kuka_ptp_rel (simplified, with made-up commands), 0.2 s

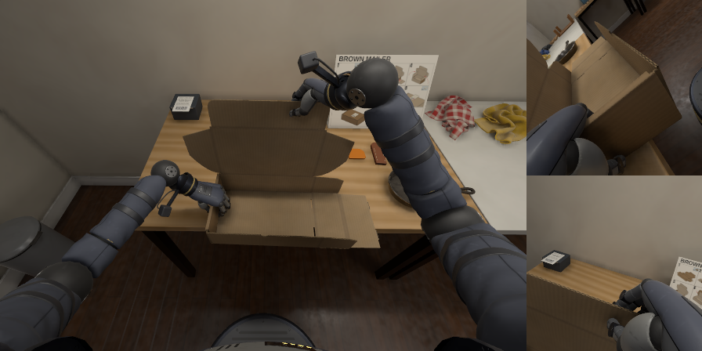R joints 49 25 -32 112 37 -87 58, 578 -73 1122, 12 45 -89, 99 -4 11, 0, tips 18 52 117, 21 63 125, 5 62 125, -12 62 121, -27 63 110. L joints 27 29 -34 80 75 -76 -75, 489 154 797, 2 -4 -100, 5 100 -4, 4, tips 15 -37 123, 21 -56 124, 4 -57 124, -12 -58 121, -28 -58 109. Torso joints 759. Base. Head 0 52. Camera 121 -1 1464, 62 0 -79, 0 -100 0

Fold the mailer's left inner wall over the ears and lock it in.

R: PTP_REL {A1 -0.21, A2 0.96, A3 -5.57, A4 5.06, A5 -11.64, A6 0.11, A7 0.42}
R: SET_thumb({thumb_x 1.0, thumb_y -0.1, thumb_z -0.9})
R: SET_little({little_x 1.0, little_y 0.9, little_z 0.1})
L: PTP_REL {A1 -0.03, A2 0.25, A3 0.05, A4 0.86, A5 -0.05, A6 -0.22, A7 0.66}
L: GRIP(0.3)
L: SET_thumb({thumb_x 1.0, thumb_y -4.4, thumb_z -3.1})
L: SET_index({index_x -0.4, index_y 3.2, index_z -1.8})
L: SET_middle({middle_x 0.0, middle_y 1.5, middle_z -1.0})
L: SET_ring({ring_x 0.0, ring_y 1.0, ring_z 0.0})
L: SET_little({little_x 0.4, little_y 1.0, little_z 0.0})
